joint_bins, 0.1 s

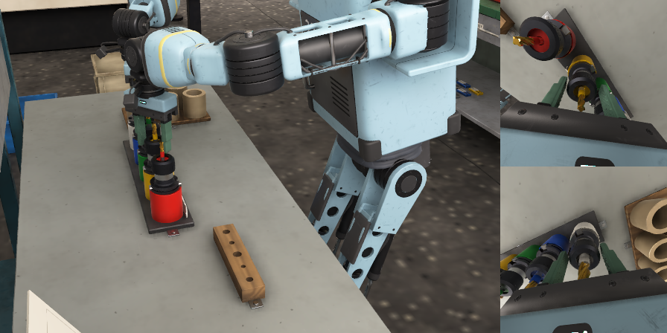R joints 98 46 -104 93 -93 74 -121, 491 -268 142, 1 0 -100, -19 -98 0, 60. L joints 93 8 -96 74 -95 82 -72, 494 -1 148, 0 0 -100, 65 -76 0, 61. Torso joints 505. Base. Camera 650 1184 727, -27 -84 -48, -95 31 0

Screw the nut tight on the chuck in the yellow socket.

128 128 128 128 128 128 86 140 129 128 126 128 130 127 171 141 128 128 128 128
